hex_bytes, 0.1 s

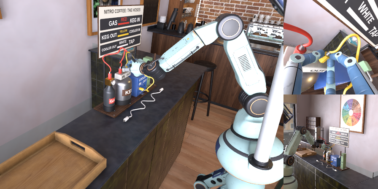R -40 397 1089, -56 26 79, 79 -14 60, 7, tips 0 -24 146, 6 2 147, -4 2 147. Base. Camera 1538, 4 46 89, 100 -9 0

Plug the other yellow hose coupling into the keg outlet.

8267FB7F9800800800D1F800800800800800800800800800800800800
